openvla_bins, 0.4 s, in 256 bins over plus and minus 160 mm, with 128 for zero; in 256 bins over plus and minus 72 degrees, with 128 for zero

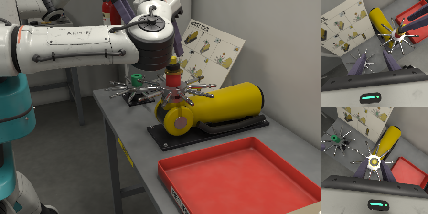R 33 -169 994, 29 68 67, 76 27 -60, 46. L -83 -265 1134, 49 79 36, -5 44 -90, 66. Camera 581, -3 -90 -44

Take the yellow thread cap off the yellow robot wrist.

129 142 136 128 128 128 92 128 128 128 128 128 128 131
